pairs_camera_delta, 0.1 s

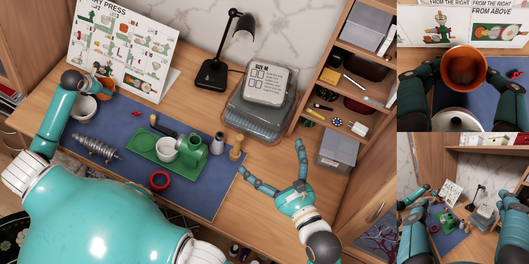R 173 64 1080, -38 -76 53, 92 -39 10, 126, tips 0 -75 146, 12 74 147, -12 74 147. L -351 -164 1697, 22 0 97, 87 45 -20, 70, tips 0 45 146, 12 -43 147, -12 -41 147. Base. Camera 1442, 8 -54 -84

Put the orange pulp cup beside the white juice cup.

R: position x=+0 y=+0 z=+0 | L: position x=+43 y=+13 z=-31 rotation rx=-0.7 ry=+4.3 rz=+6.7 grip=-15 thumb thumb_x=+0 thumb_y=-16 thumb_z=-2 index index_x=+0 index_y=+14 index_z=-2 middle middle_x=+0 middle_y=+14 middle_z=-2 | base forward=+0 left=+0 turn_left=+0.0
